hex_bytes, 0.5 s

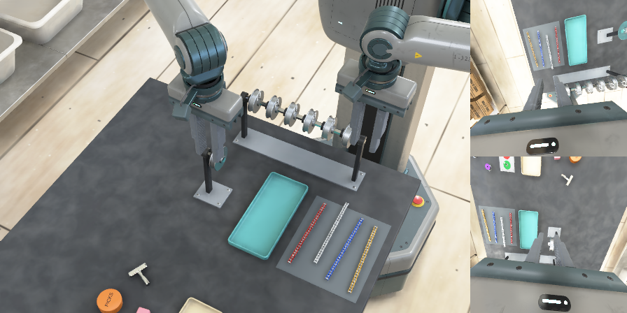R -65 937 802, 1 100 3, -85 -1 53, 28. L 231 916 806, 1 100 1, -85 1 52, 28. Camera 1169, -1 77 64, 100 2 0

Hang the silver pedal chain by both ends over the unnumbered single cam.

7B42B1AF38027A37BEC8D780858B7D7E77C67C0C7E
